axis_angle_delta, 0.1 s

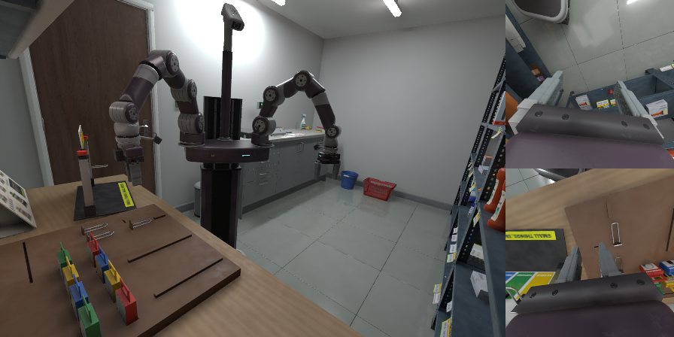R 400 -397 160, -6 5 -100, 90 44 -3, 34. L 323 432 115, 0 0 -100, 0 100 0, 94. Base. Camera 1216 -254 438, -91 31 -28, 30 95 7

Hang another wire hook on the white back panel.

right position: 3.3 2.3 -4.0; rotation: -0.70 -0.59 0.39 5.1
left position: 0.0 0.0 0.0
base: 0.0 0.0 0.0
